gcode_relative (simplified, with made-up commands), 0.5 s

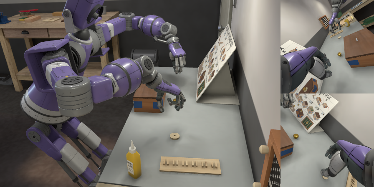R 480 -127 965, 1 2 -100, 92 40 1, 45, tips 15 17 124, 24 78 125, 6 78 125, -10 40 65. L 477 239 972, 8 -15 -99, -49 85 -17, 14, tips 15 -32 125, 24 -61 125, 7 -61 125, -10 -40 66. Base. Camera 587 -1032 1507, -21 86 -46, 98 21 -6

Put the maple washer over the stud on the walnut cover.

T1 G91 G1 X22.6 Y-41.4 Z-56.1 A-0.4 B-0.3 C5.1 S50.1
T1 M100 (thumb) 0.0 -3.9 0.0
T1 M100 (index) 0.0 2.2 0.0
T1 M100 (middle) 0.0 1.2 0.6
T1 M100 (ring) 0.0 -0.1 1.0
